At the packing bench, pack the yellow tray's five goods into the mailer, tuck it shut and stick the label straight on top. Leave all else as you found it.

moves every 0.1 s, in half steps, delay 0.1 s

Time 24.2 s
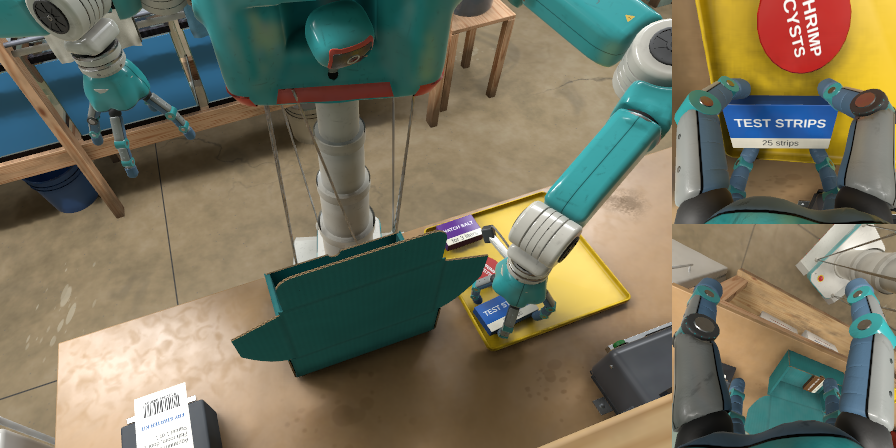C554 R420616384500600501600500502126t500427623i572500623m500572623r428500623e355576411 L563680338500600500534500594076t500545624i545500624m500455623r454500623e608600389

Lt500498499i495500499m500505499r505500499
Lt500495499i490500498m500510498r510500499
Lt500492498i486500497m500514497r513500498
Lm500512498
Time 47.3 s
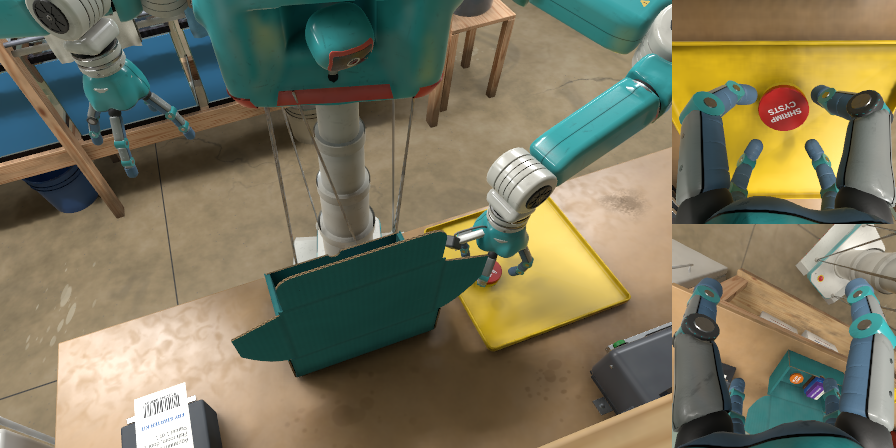C554 R420616384500600501600500502126t500427623i572500623m500572623r428500623e355576411 L557676356500600500410500544067t500540623i540500623m500460623r460500623e615599395

L499528502
L499510502
hold
Lt500498500i498500500m500502500r502500500
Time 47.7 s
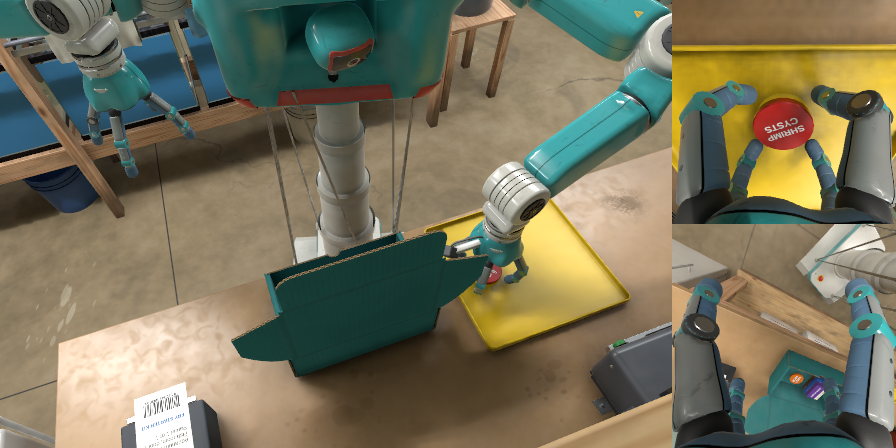C554 R420616384500600501600500502126t500427623i572500623m500572623r428500623e355576411 L557680356500600500410500544067t500540623i540500623m500460623r460500623e615601394

Lt500490500i490500500m500511500r511500500
Lt500489500i489500500m500512500r512500500
Lt500489500i489500500m500512500r511500500
Lt500498499i496500499m500504499r504500499
Lt500496498i492500498m500508497r508500497
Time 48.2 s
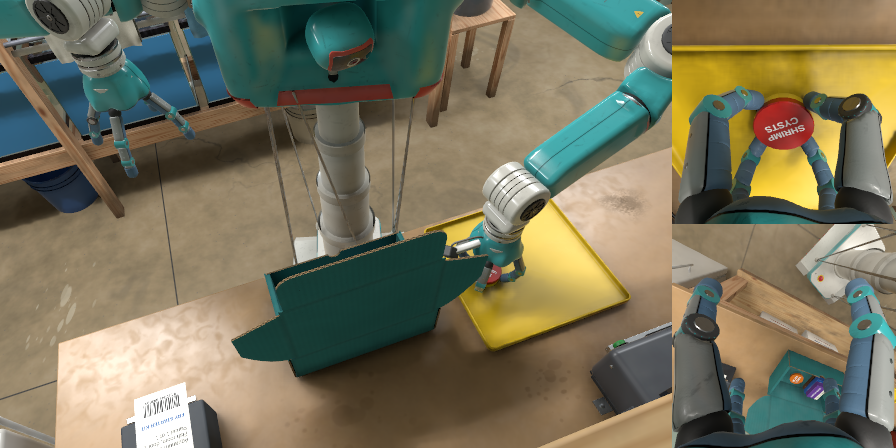C554 R420616384500600501600500502126t500427623i572500623m500572623r428500623e355576411 L557680356500600500410500544050t500532623i532500623m500468624r468500623e615601394

Lt500493497i488500496m500513495r512500495
Lr512500496
Lm500511497r511500497
hold
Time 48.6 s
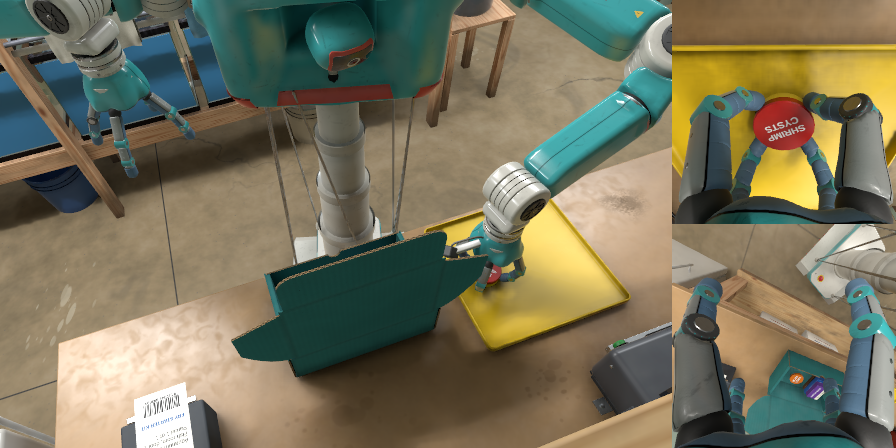C554 R420616384500600501600500502126t500427623i572500623m500572623r428500623e355576411 L557680356500600500410500544049t500532622i532500623m500469623r469500622e615601394

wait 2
L497470501
L490442502
L473422500
L454416497
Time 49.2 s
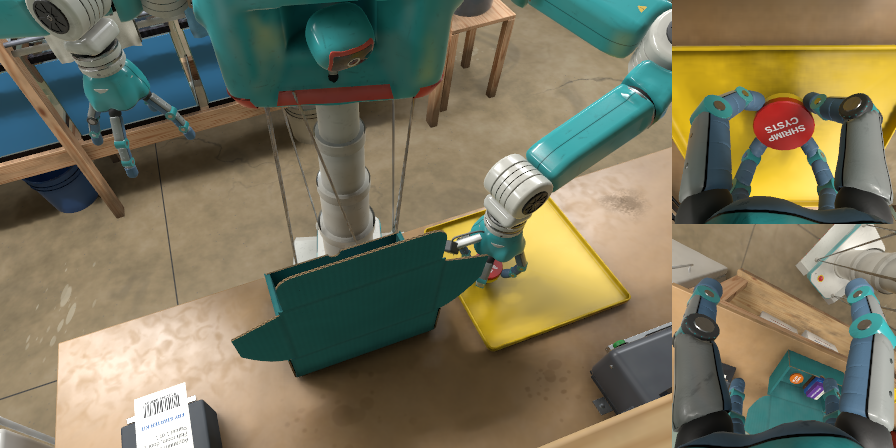C554 R420616384500600501600500502126t500427623i572500623m500572623r428500623e355576411 L556675356500600500410500544049t500532622i532500623m500469623r469500622e615598394

L428422491
L408436483
L397460473
L393480464
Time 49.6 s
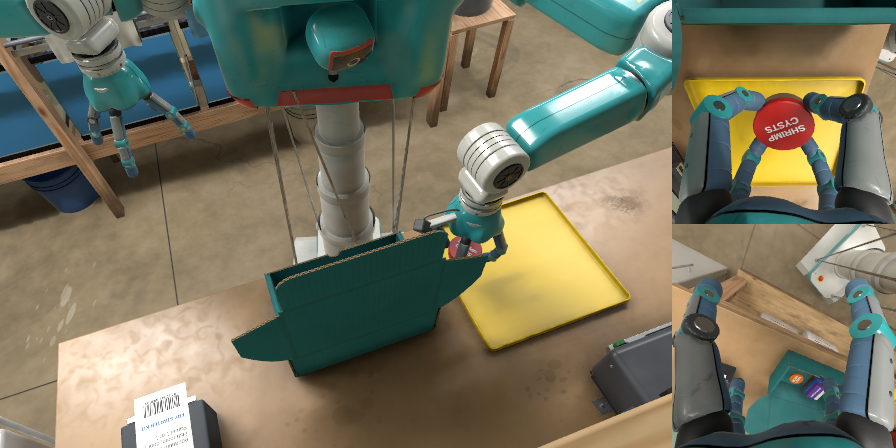C554 R420616384500600501600500502126t500427623i572500623m500572623r428500623e355576411 L539658353500600500410500544049t500532622i532500623m500469623r469500622e602593383

L391490458
L390494456
L390496456
L391498458
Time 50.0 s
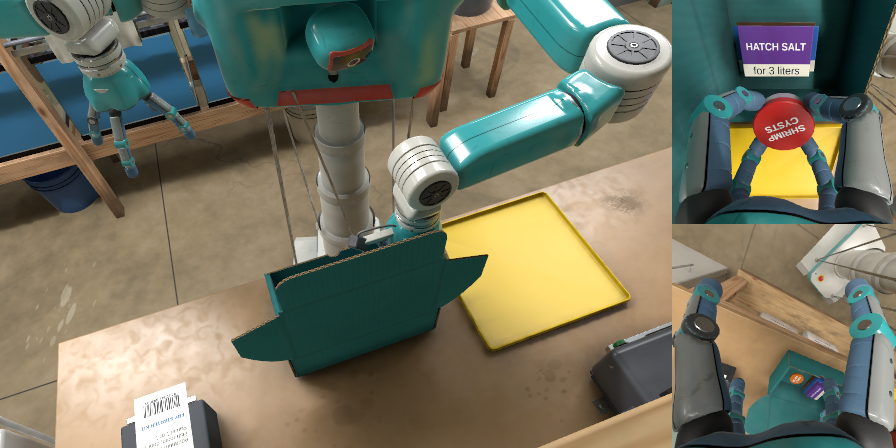C554 R420616384500600501600500502126t500427623i572500623m500572623r428500623e355576411 L515656344500600501410500544049t500532622i532500623m500469623r469500622e578594374

L394500458
L400510458497500501500
L428534470
L459558484
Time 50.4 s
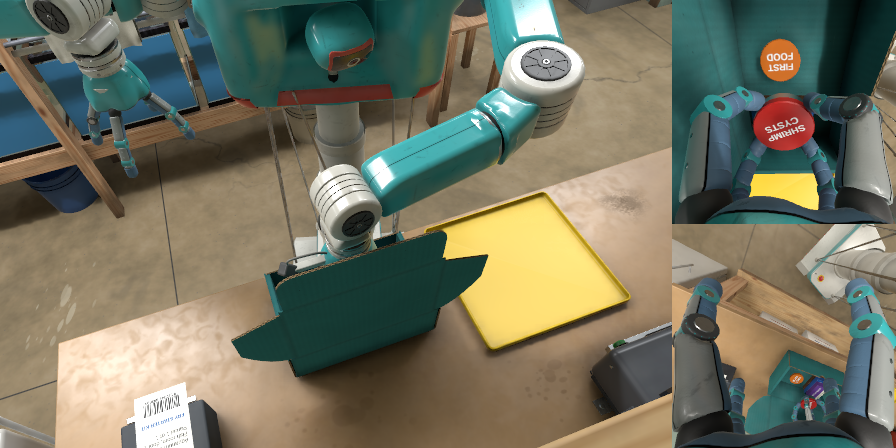C554 R420616384500600501600500502126t500427623i572500623m500572623r428500623e355576411 L495657336500600501410500544049t500532622i532500623m500469623r469500622e558595373

L486570493
L496568498
L500550500
L501530503
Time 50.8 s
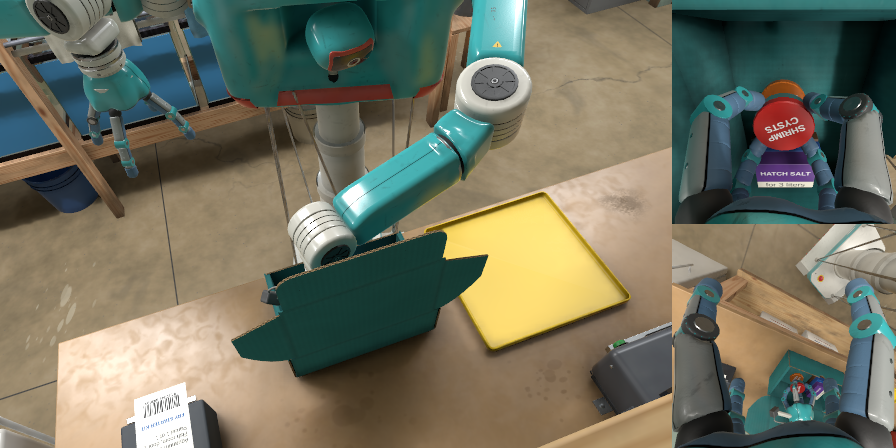C554 R420616384500600501600500502126t500427623i572500623m500572623r428500623e355576411 L489671334500600500410500544049t500532622i532500623m500469623r469500622e548603375

L501512503
L502502501
hold
hold
Lt500496499i494501499m500506499r505501499
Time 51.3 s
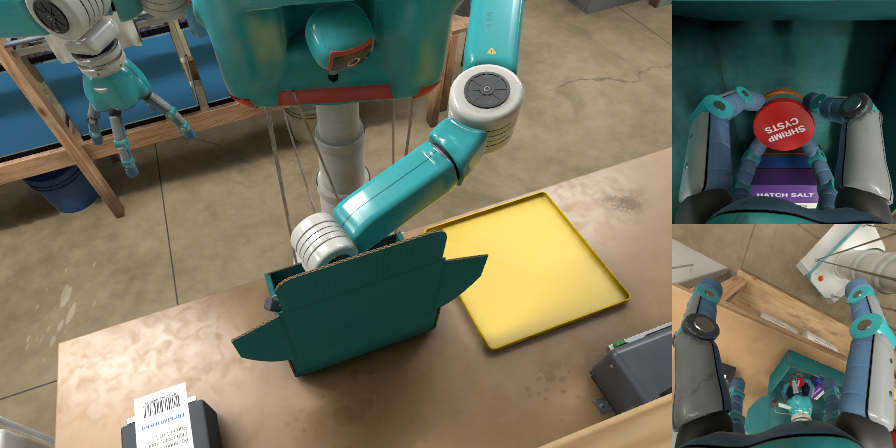C554 R420616384500600501600500502126t500427623i572500623m500572623r428500623e355576411 L489676334500600500410500544050t500532622i533500623m500468623r468500623e547605376

Lt500499500i500500501m500501500r501500500
Lt500502500i502500500m500499500r499500500
Lt500503500i503500500m500497500r497500500
Lt500504500i504500500m500496500r496500500
Lt500505500i505500500m500495500r495500500
Lm500495500r495500500
hold
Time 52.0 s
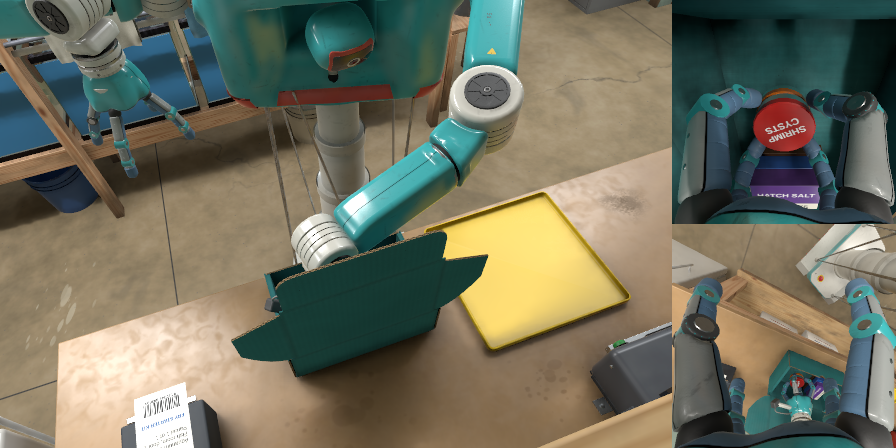C554 R420616384500600501600500502126t500427623i572500623m500572623r428500623e355576411 L490676334500600500410500544059t500537622i537500623m500464623r464500623e547605376

hold
Li501500500
R506498492500488500500t500508500i492500500m500492500r508500500 L499486502
R515498474500468500500t500512500i488500500m500488500r512500500 L499464502
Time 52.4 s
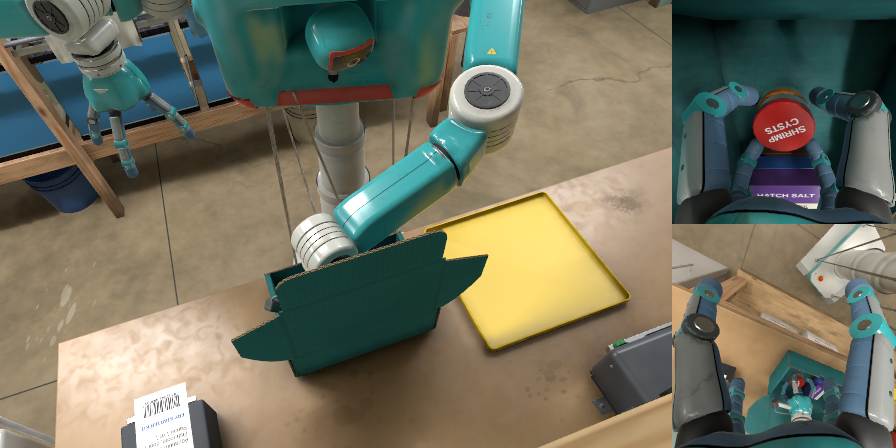C554 R420616384500600501600500503126t500428623i572500623m500572623r428500623e355576411 L490676334500600500410500544063t500538622i539500623m500462623r462500623e547605376

R524496452499446497500t500511500i489500500m500489500r511500500e526510457 L504440502500502500500
R533496434499426497500t500509499i490500499m500490499r510500499e536506446 L506420505500506500500
R541496424499414497500t500506500i490500500m500490500r510500500e545510438 L520408514500520500500
R542496421497410496500t500505500i489500500m500489500r511500500e550502440 L539410524499538502500
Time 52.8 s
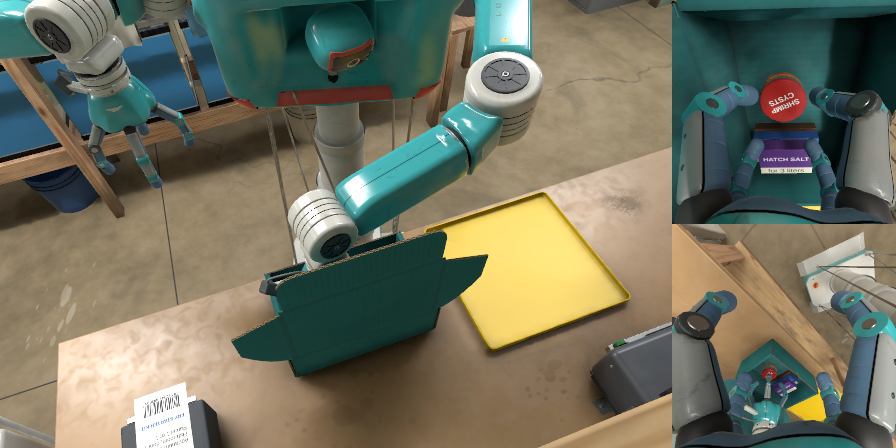C554 R427616369501600501584498554101t500442623i557500623m500557623r443500623e363579398 L491659335500600499414500550063t500538622i539500623m500461623r462500623e554596373

R542498421496408498500t500505500i488500500m500488500r512500500e550504445 L557418533499554502500
R542498421496408498500t500506500i489500500m500489500r511500500e552492450 L568428539499566502500
R542496421497408496500t500508500i489500500m500489500r511500500e556494452 L572434539499572502500t500493500i492500500m500508500r508500500
R541496420497408496500t500508500i488500500m500488500r512500500e557504455 L577438534497572501500t500489500i488500500m500512500r511500500
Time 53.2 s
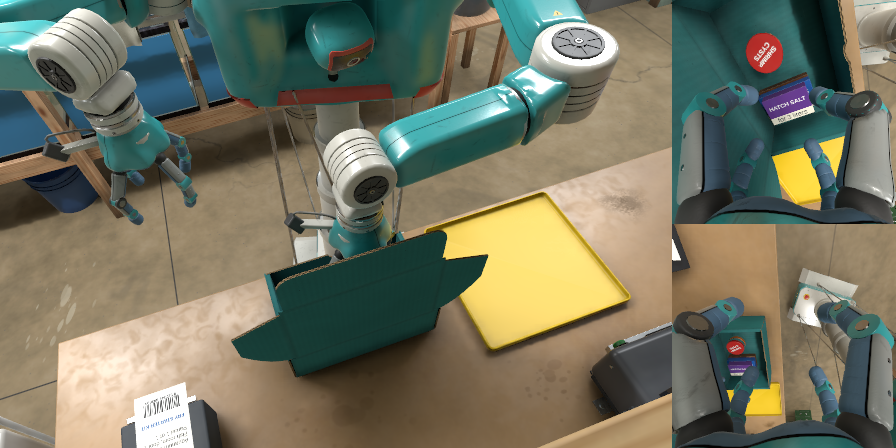C554 R436617351503600502531497595082t500449623i544500623m500544623r456500623e374578387 L505644342498600499446500584061t500537622i538500623m500462623r462500623e574587373

R541496420495408497500t500509500i488500500m500488500r512500500 L581438525497572501500t500489500i488500500r511500500
R542498421493408496500t500508500i488500500m500488500r512500500 L585440518497572501500t500490500i488500500m500512500r511500500
R541498422494408495500t500511500i487500500m500487500r513500500 L586442516497572501500t500499501i498500500m500502500r501500500
R541496422496408496500t500512500i487500500m500487500r513500500 L585442514497572501500t500496499i493500498m500507498r506500498
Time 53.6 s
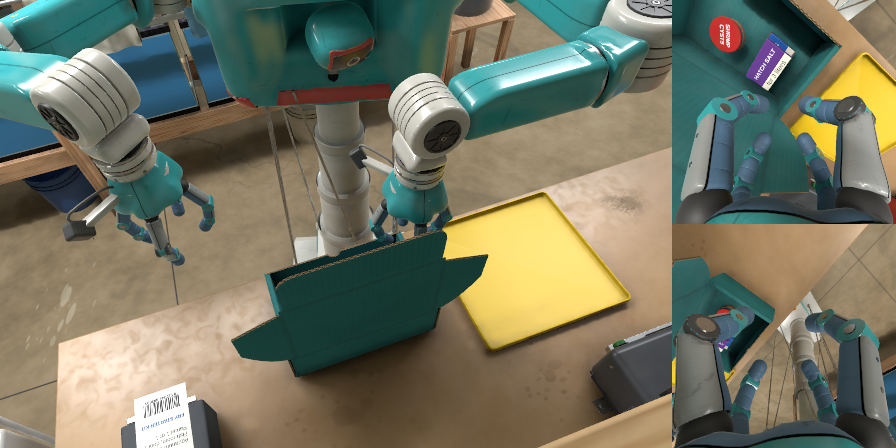C554 R444617336505600502472500596061t500458623i533500624m500533624r467500624e385579379 L521632345496600498490502599038t500526622i526500623m500474623r474500623e588582377

R542498421495408497500t500512500i494500500m500494500r506500500 L582448506497568501500t500496500i496500500m500504500r504500500
R545502420493410496500t500513500i494500500m500494500r506500500 L577456494496562500500t500496500r503500500
R547514425495428497500t500510499i498500499m500498499r502500499 L561476477497546501500t500497501i498500501m500502501r502500501
R550530436496454498500t500509497i484500494m500484494r516500494 L537502454500526500500t500500501i499500500m500501500
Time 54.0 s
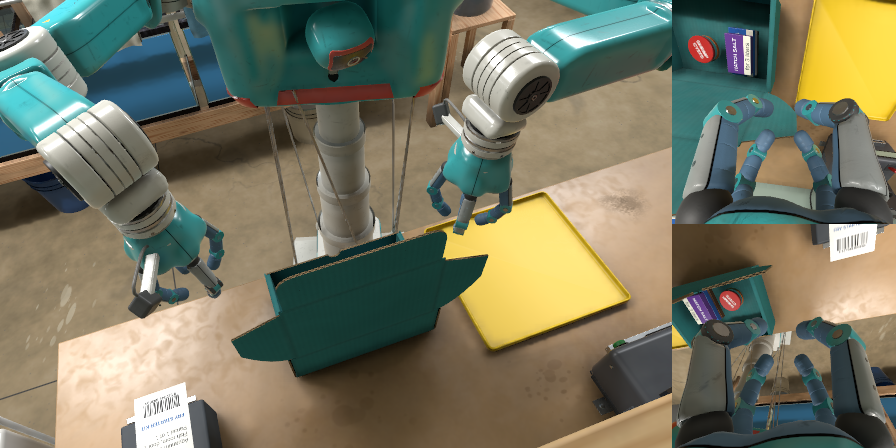C554 R455618316506600503416503554035t500474623i523500624m500523624r477500624e409578371 L540623344493600498540505592030t500522623i522500623m500478623r477500622e605577385

R548538450496476498500t500503500i498500500m500498500r502500500 L518516446500510500500t500496498i493500497m500507497r506500498
R539538463498490499500t500508497i488500495m500488495r512500495 L507518454t500499500i498500500m500501500r501500500
R524526479t500518491i478500486m500478486r522500486 L503510472498500499500t500496498i494500498m500506498r505500498
R513510493t500501500i499500500m500499500r501500500 L500502491t500494498i492500497m500508497r508500497
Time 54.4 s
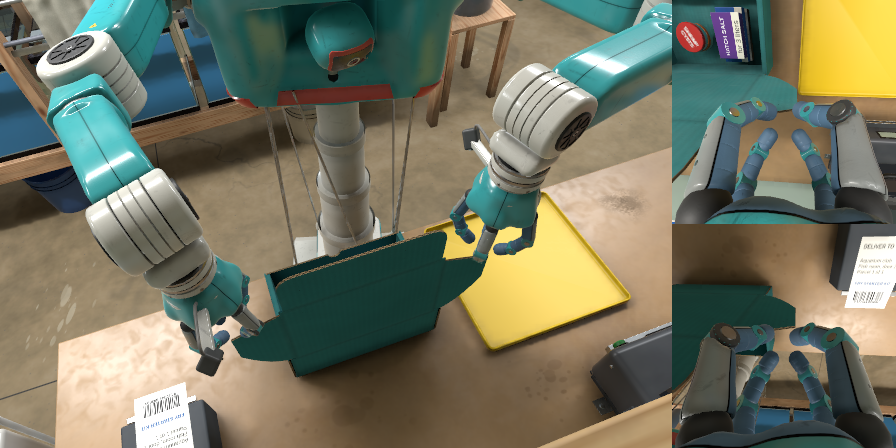C554 R464626307506600503410504544012t500484620i510500618m500510618r490500618e426580369 L542626334493600498544505590025t500520622i518500622m500482622r480500622e602579383

Rt500495504i511500505m500511505r489500505 Lt500501501i503500501m500498501r499500501
Rt500490506 L499496502r497500502
hold
Ri504500501m500504501r496500501
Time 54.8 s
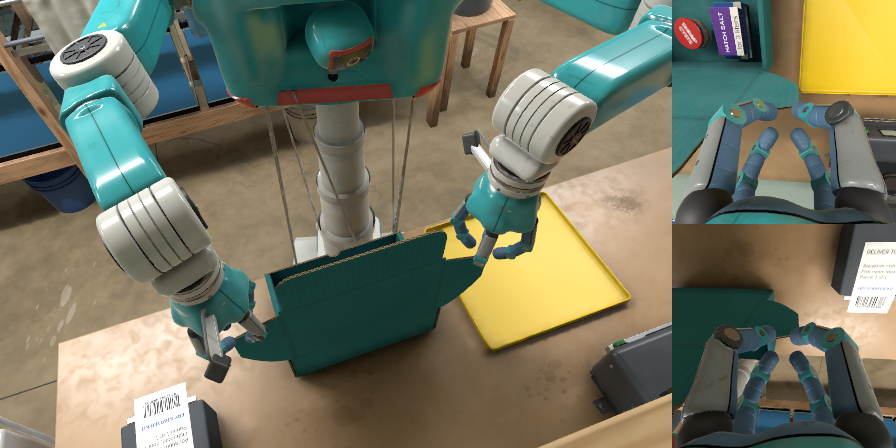C554 R464627307506600503410504544025t500480623i518500623m500518623r482500623e427580369 L542626334493600498544505590024t500520623i519500622m500482622r481500622e601579383

hold
R500494504 L501496503
hold
hold
hold
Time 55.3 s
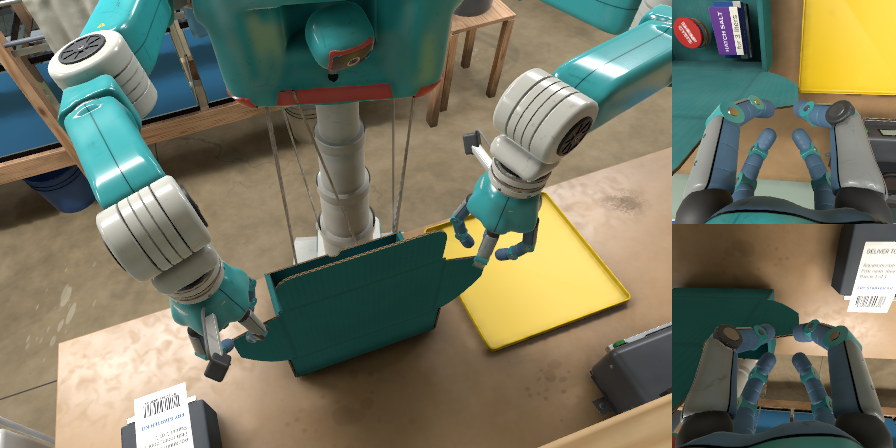C554 R464626307506600503411504544028t500479623i520500623m500521623r480500623e427580369 L543626334493600498544505590027t500521623i521500623m500480623r479500623e602579383

R496514504 L497510505
R495530506 L494526508
R496542504 L494536508
R501542503t500505500i496500500m500496500r504500500 L496538504t500495500i496500500m500503500r504500500
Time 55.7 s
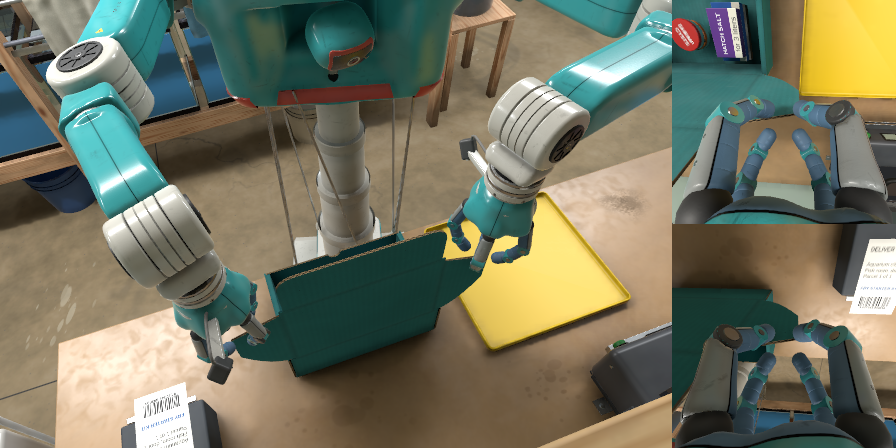C554 R463632308506600503410504544028t500479623i520500623m500521623r480500623e424584369 L542631335493600498544505590027t500521623i521500623m500480623r479500623e602582383

R503538504i495500500m500495500r505500500 L497536501i495500500m500504500
R503530504t500505500m500495500 L497528501t500495500m500504500r505500500
R501518503t500505500i495500500m500495500r505500500 L499514502t500495500i495500500m500505500r505500500
Rt500505500i495500500m500495500r505500500 Lt500495500i495500500m500505500r505500500
